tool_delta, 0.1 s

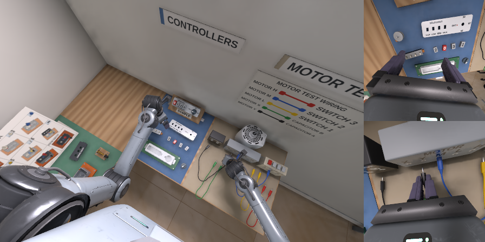R 293 907 103, 21 91 36, 86 0 -50, 11. L -117 780 303, 6 100 -1, 64 -5 -77, 94. Base. Camera 960, 0 93 36, 100 0 0

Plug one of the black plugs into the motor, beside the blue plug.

R501506501501500499489 L500500500
